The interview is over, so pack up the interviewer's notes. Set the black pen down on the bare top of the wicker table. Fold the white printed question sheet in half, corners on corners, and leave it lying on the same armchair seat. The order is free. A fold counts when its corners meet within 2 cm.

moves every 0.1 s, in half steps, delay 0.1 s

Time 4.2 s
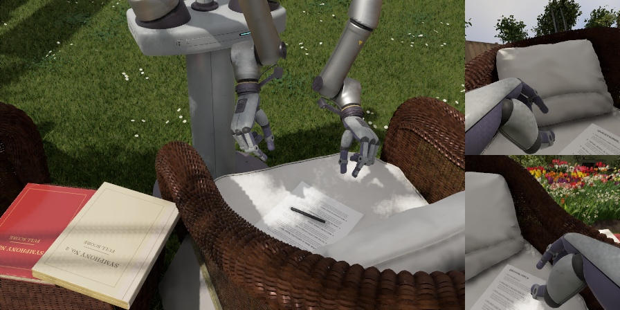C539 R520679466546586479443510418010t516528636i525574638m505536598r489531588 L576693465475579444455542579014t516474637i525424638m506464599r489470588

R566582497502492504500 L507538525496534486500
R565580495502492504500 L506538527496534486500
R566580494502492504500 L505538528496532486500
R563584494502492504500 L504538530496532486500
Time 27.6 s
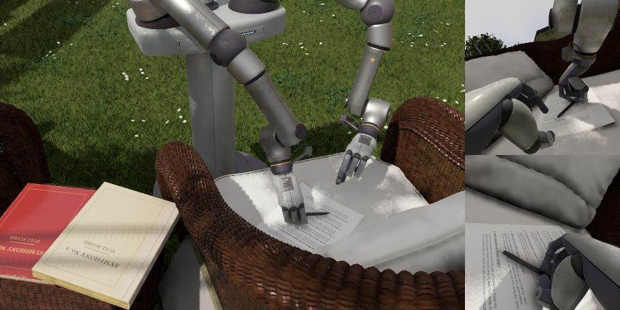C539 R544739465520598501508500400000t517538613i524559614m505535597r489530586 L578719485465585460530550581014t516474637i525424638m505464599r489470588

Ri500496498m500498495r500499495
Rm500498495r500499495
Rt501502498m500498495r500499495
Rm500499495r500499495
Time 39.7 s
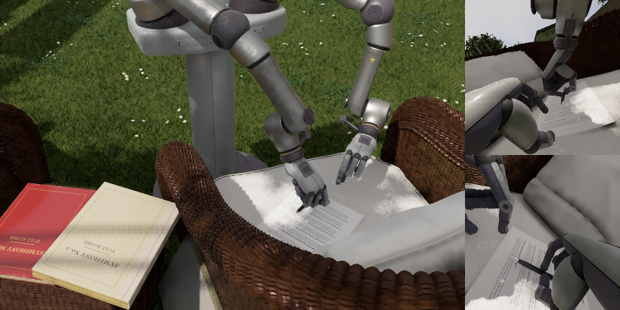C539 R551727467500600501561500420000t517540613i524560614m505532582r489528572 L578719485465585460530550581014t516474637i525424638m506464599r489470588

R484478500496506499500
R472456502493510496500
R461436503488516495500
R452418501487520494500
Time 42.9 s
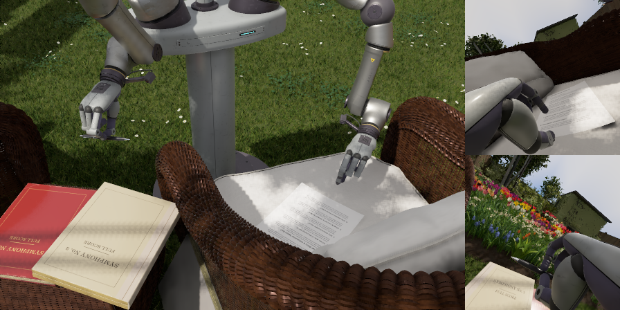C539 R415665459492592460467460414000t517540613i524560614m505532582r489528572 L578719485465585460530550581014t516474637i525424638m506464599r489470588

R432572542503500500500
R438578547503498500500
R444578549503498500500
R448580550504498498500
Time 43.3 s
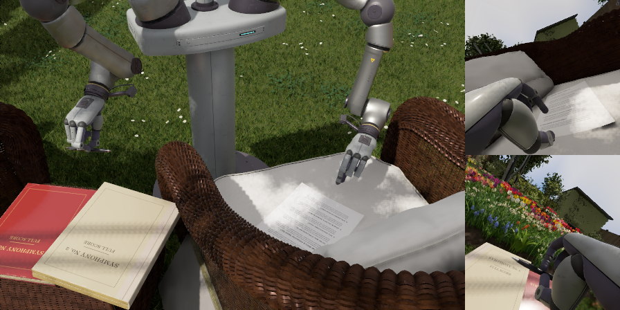C539 R401681469493593463467463413000t517540613i524560614m505532582r489528572 L578719485465585460530550581014t516474637i525424638m506464599r489470588

R448582550504498498500
R448582550506496500500
R448580550
R447580552504498498500
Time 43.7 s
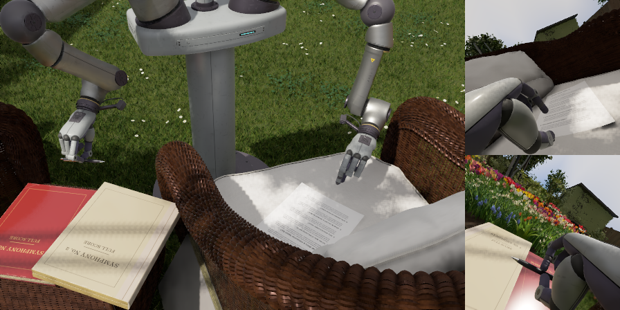C539 R390699480494594466469466411000t517540613i524560614m505532582r489528572 L578719485465585460530550581014t516474637i525424638m505464599r489470588

R450578549504496498500
R454572547506496500500
R460562543
R469544529
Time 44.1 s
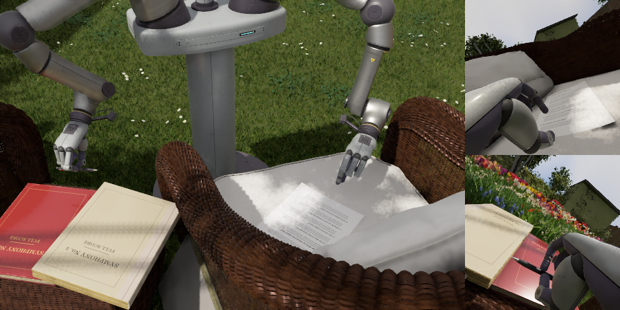C539 R380716491495595468471468410000t517540613i524560614m505532582r489528572 L578719485465585460530550581014t516474637i525424638m506464599r489470588

R481528518
R493512508503500500500
hold
hold
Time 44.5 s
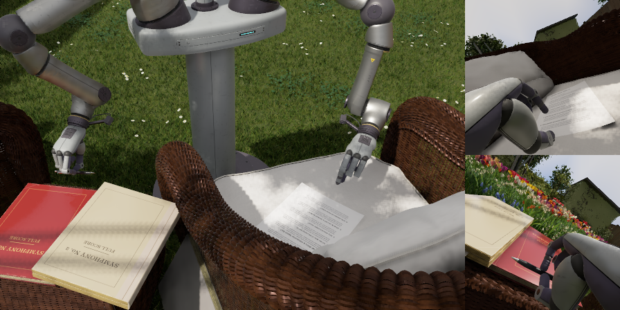C539 R376721494495595469471469409000t517540613i524560614m505532582r489528572 L578719485465585460530550581014t516474637i525424638m505464599r489470588

R500500500
hold
R502504501494500500500
R503508500490500502500
R503514500487500502500
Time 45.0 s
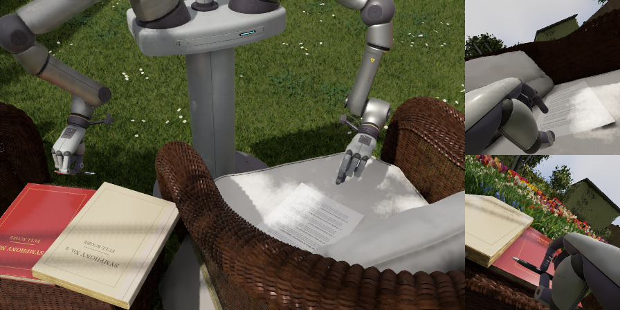C539 R376722494495595468471468410000t517540613i524560614m506532582r489528572 L578719485465585460530550581014t516474637i525424638m505464599r489470588

R503518500485500503500
R504518501483500504500
R504518501480500504500
R506518500480500504500
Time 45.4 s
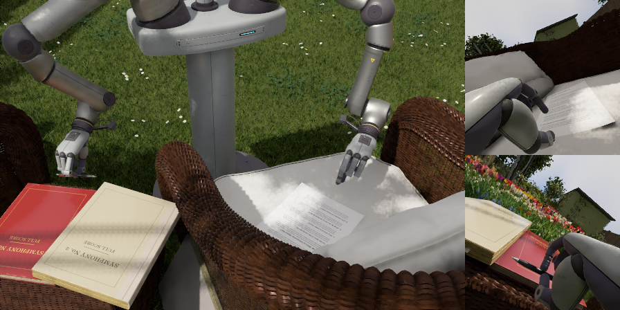C539 R377724494494591459471459413000t517540613i524560614m506532582r489528572 L578719485465585460530550581014t516474637i525424638m505464599r489470588

R504520501483502504500
R504520501483502504500
R504518501482500503500
R504514501485500503500
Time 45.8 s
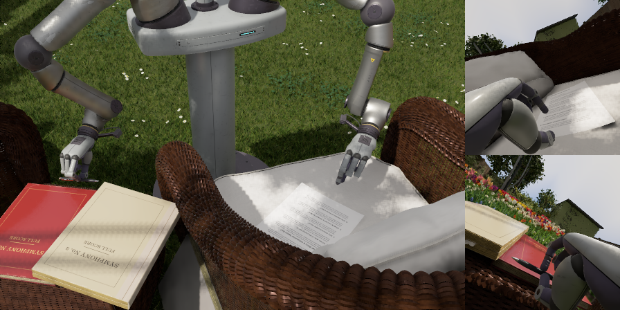C539 R378729493490584446472446421000t517540613i524560614m506532582r489528572 L578719485465585460530550581014t516474637i525424638m505464599r489470588

R503510500490500502500
R500506500
R500502500497500500500
hold
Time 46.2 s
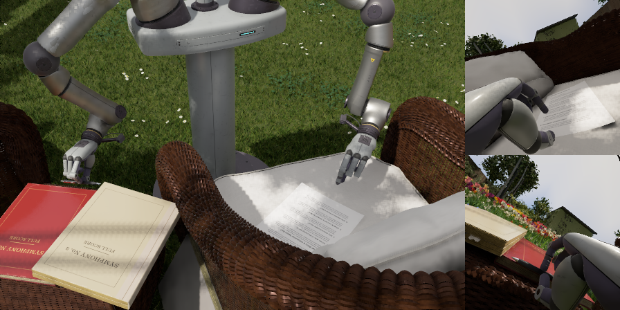C539 R378731493489579440473439425000t517540613i524560614m505532582r489528572 L578719485465585460530550581014t516474637i525424638m506464599r489470588

hold
R500502500
R500506500
R500510500499500502500
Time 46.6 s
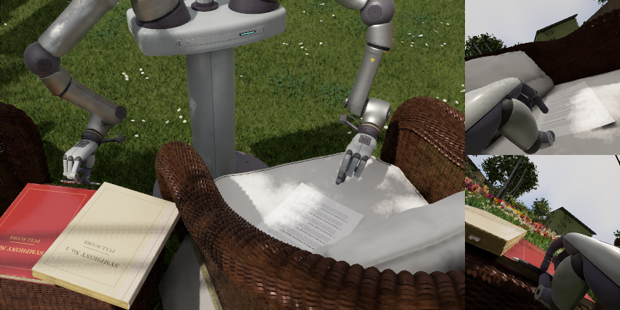C539 R378731493489578439473439426000t517540613i524560614m505532582r489528572 L578719485465585460530550581014t516474637i525424638m506464599r489470588

R500510500
R500512500
R500512500
R500512500
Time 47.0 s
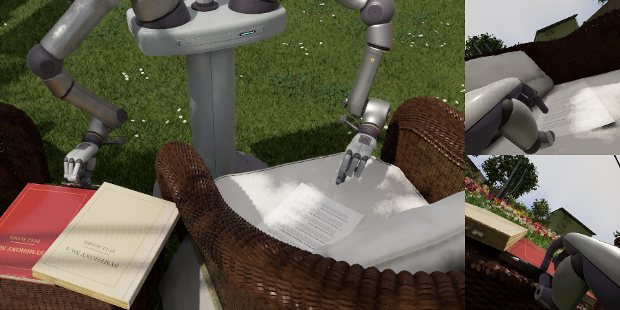C539 R378734493489578438474438426000t517540613i524560614m505532582r489528572 L578719485465585460530550581014t516474637i525424638m505464599r489470588

R500510500
R500510500
R500500500
hold
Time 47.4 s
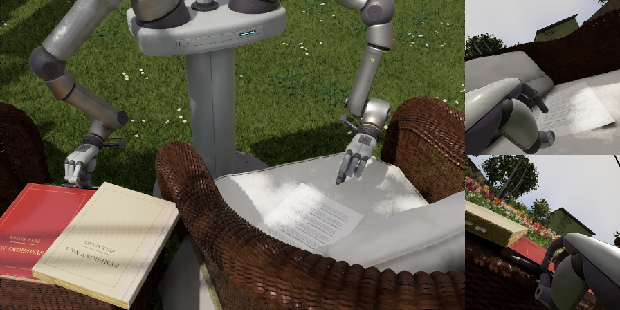C539 R379735493489578438474438426000t517541613i524560615m505532582r489528572 L578719485465585460530550581014t516474637i525424638m506464599r489470588

hold
hold
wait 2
R498498499497500500500t501502499
R500498497t500501499i500498499
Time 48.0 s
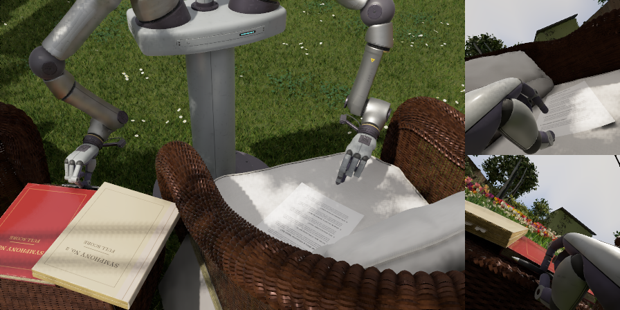C539 R378735493489578438474438426000t517541613i524560615m506532582r489528572 L578719485465585460530550581014t516474637i525424638m505464599r489470588

R500498497t500499500i500501500
Ri500502500
Rt500498500i500502500
Rt500497500i500503500
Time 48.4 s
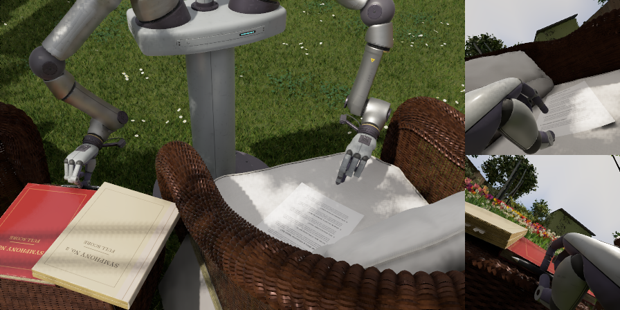C539 R378734492489577438474437427000t517540613i524561615m506532582r489528572 L578719485465585460530550581014t516474637i525424638m506464599r489470588

Rt500495502i500504500
R500500500t500495502
Rt500495501
Rt500496500
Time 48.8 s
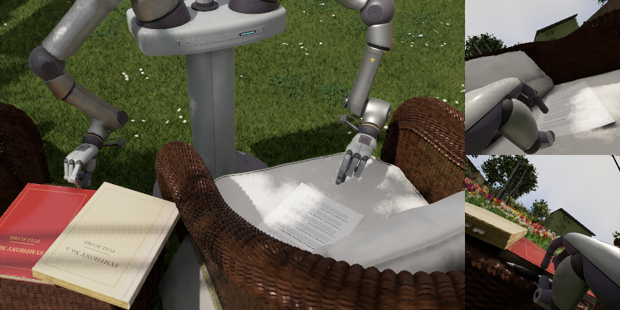C539 R378734492489577438474437427000t517537613i524565615m506532582r489528572 L578719485465585460530550581014t516474637i525424638m506464599r489470588

R500500500
R502494504t500498500
R502484510
R503468518t500503500i500501500m500501507r500500507
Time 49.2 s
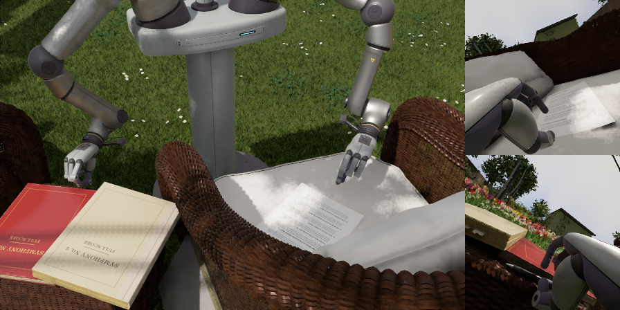C539 R379733493489577438474437427000t517533613i524565615m506532582r489528572 L578719485465585460530550581014t516474637i525424638m506464599r489470588

R504452522m500502512r500501510
R507438522i500500499m500503512r500501511
R507426519500500500500m500503509r500502509
R507426514m500502505
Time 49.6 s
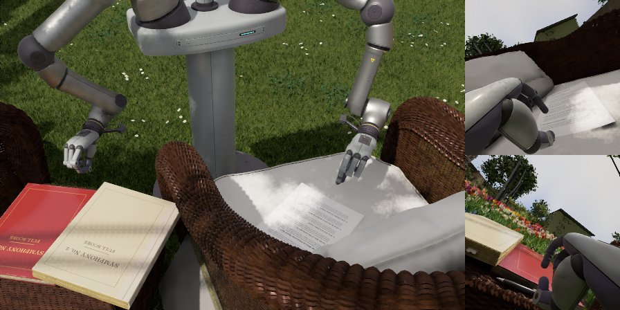C539 R380722498488578438473437427000t517535613i524566614m505534594r489529583 L578719485465585460530550581014t516474637i525424638m506464599r489470588

R506434508m500501503r500501503
R506454505m500501502r500501502
R503472503
R500486500
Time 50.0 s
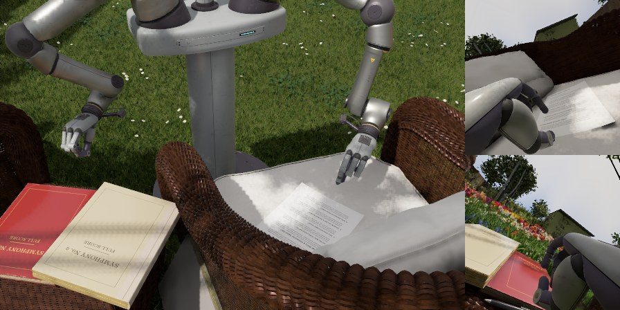C539 R381710499488578438473438427000t517536613i524566614m505536598r489530587 L578719485465585460530550581014t516474637i525424638m506464599r489470588

R500496500
hold
hold
Rt501500500i500500501
Rt502497505i500505509
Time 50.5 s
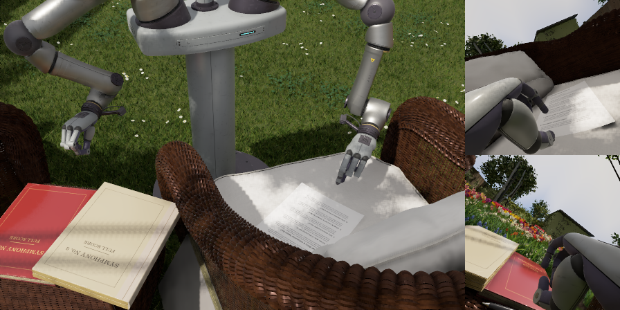C539 R381708500488577438473437427000t517536613i524566614m506536598r489531588 L578719485465585460530550581014t516474637i525424638m505464599r489470588

Rt503486517i501519521
Rt502469523i503537523
Rt499462517i503541513
Rt496471506
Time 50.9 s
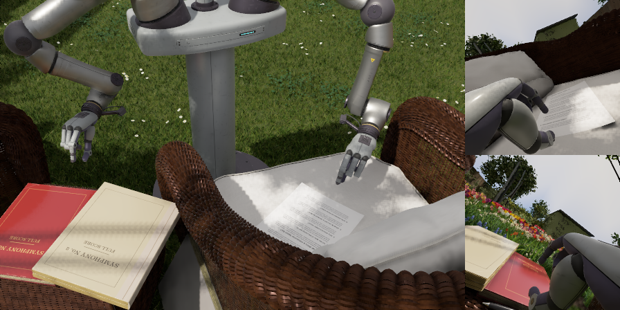C539 R381708500488577438473437427035t520513635i526594639m506536598r489531588 L578719485465585460530550581014t516474637i525424638m506464599r489470588

Rt499483499i501513498
Rt499491498
hold
Rt499504501i500497501
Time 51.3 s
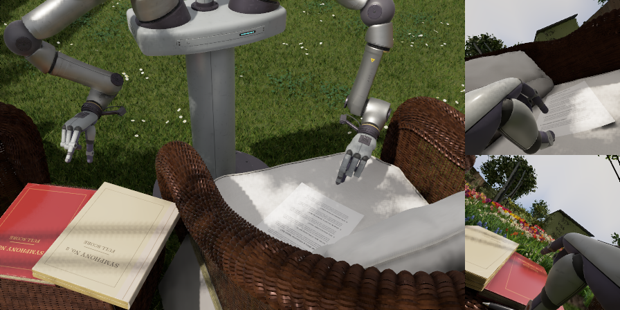C539 R381708500488577438473437427070t517489636i528614637m506536598r489531588 L578719485465585460530550581014t516474637i525424638m506464599r489470588

R500494497501496498500t499508501i499491501
R499486492504492498500i499489501
R499472483508486499500t500504500i499491500
R500460476513478501500t500503500i500498500
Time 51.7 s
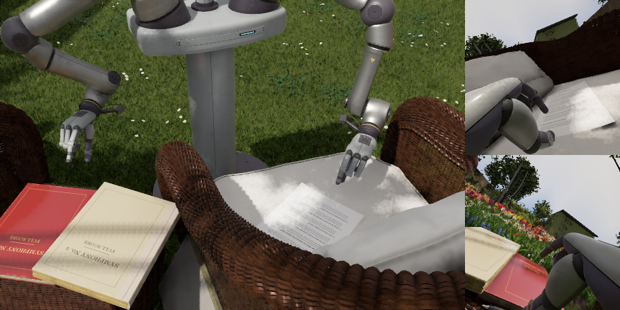C539 R381707499491578439475438425059t516496637i527606639m506536598r489531588 L578719485465585460530550581014t516474637i525424638m505464599r489470588

R501450469517472499500t500504500i500498500
R500444466518470497500t500501500i500500499
R500442466518468497500t500504500i500495500m500499497r500499497
R500442466518468497500t500499500i500501500m500500501r500499500
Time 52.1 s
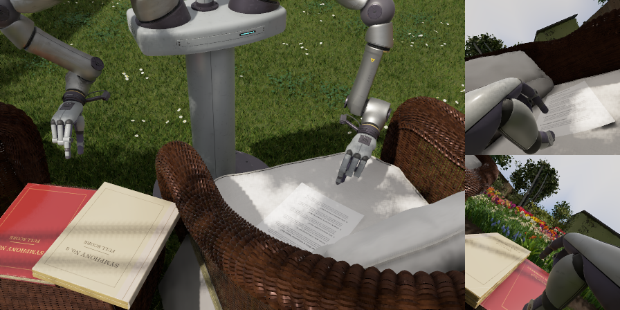C539 R382695492504586449493449414053t517499637i527602638m506536598r489531588 L578719485465585460530550581014t516474637i525424638m506464599r489470588

R500440466518468497500t500504500i500497500m500500499r500500499
R502440464518468497500t500500499i500501500m500500502r500500502
R507442464517468496500m500500501
R516442461517468496500t500499500r500500501
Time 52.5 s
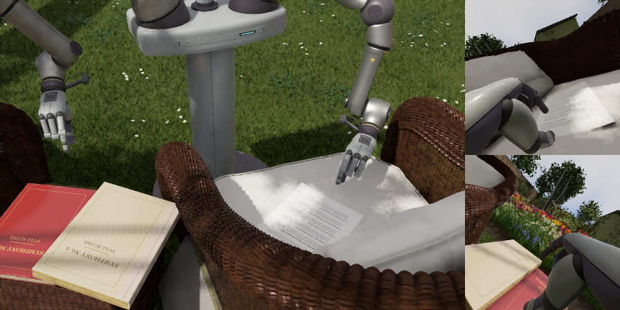C539 R382684486514591462511460409049t517502637i527600638m505536598r489530587 L578719485465585460530550581014t516474637i525424638m506464599r489470588

R528442461518470494500
R543442460518470494500
R562444459516472490500
R579448460515474489500
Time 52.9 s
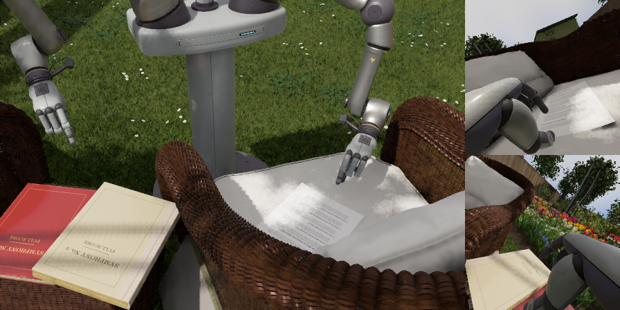C539 R391670477526595481534473410051t517501637i527601639m506536599r489530588 L578719485465585460530550581014t516474637i525424638m506464599r489470588

R588456465513480488500
R596464469510484488500
R596472475508488488500
R598476476508490488500
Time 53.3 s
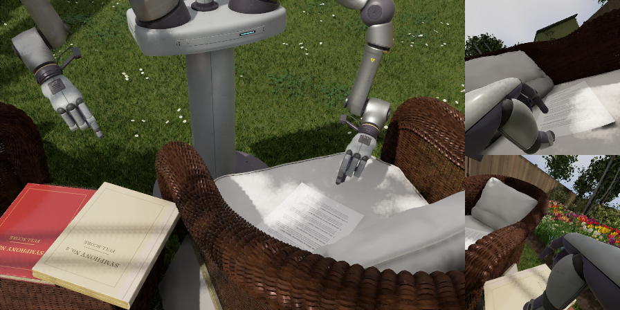C539 R411661471536593495545478413051t517501637i527601639m506536599r489530588 L578719485465585460530550581014t516474637i525424638m506464599r489470588

R602478477509492487500
R602478477508492488500
R602478477506492487500
R602478477506492487500
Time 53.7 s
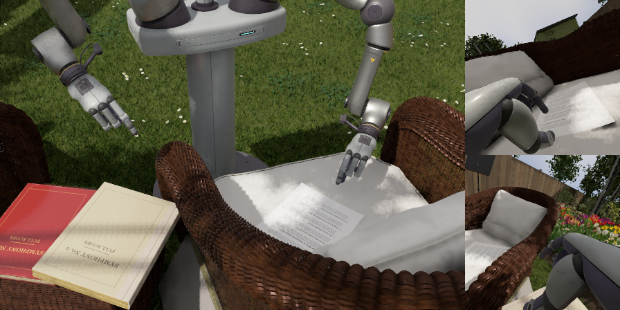C539 R430657467543590502548479415051t517501637i527601639m505536599r489530588 L578719485465585460530550581014t516474637i525424638m505464599r489470588

R599478477508492488500
R600478476508492488500
R602478477506492487500
R601478479506492487500
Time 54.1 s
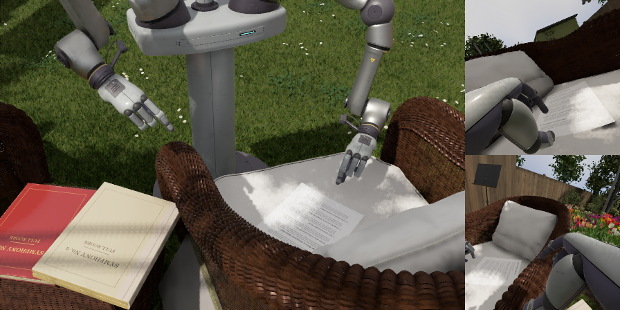C539 R456651462551585511552480417051t517501637i527601639m506536599r489530588 L578719485465585460530550581014t516474637i525424638m505464599r489470588

R599478477508492488500
R602478477508492488500
R601482479508494488500
R602488480508494488500
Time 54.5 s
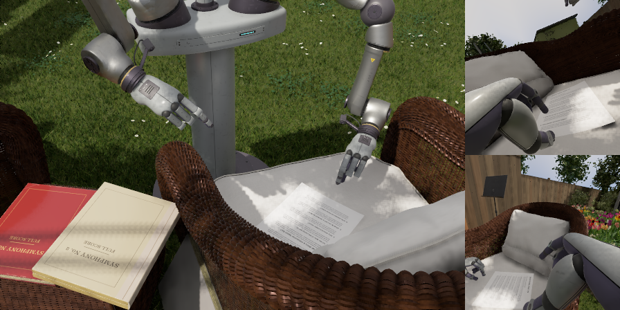C539 R475647458557580519555480419051t517501637i527601639m505536599r489530588 L578719485465585460530550581014t516474637i525424638m505464599r489470588

R605498483506494490500
R604510487507494492500
R602526493507496495500
R595540498507498498500
